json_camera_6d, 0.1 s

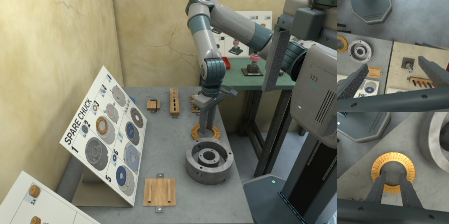R 152 65 944, 1 80 59, -74 41 -54, 34. L 222 -14 412, 0 80 59, 32 56 -76, 128. Base. Camera 648, 0 -80 -59
{"right": {"position": [0.152, 0.065, 0.944], "rotation": [0.677, 0.435, -0.594, -0.736, 0.405, -0.542], "gripper": 0.034}, "left": {"position": [0.222, -0.014, 0.412], "rotation": [0.948, -0.193, 0.254, 0.320, 0.561, -0.763], "gripper": 0.128}, "base": [0.000, 0.000, 0.000]}

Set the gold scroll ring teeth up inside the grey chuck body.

{"right": {"position": [0.153, 0.081, 0.955], "rotation": [0.676, 0.435, -0.595, -0.737, 0.404, -0.543], "gripper": 0.034}, "left": {"position": [0.222, -0.015, 0.412], "rotation": [0.948, -0.193, 0.255, 0.320, 0.561, -0.764], "gripper": 0.128}, "base": [0.000, 0.000, 0.000]}
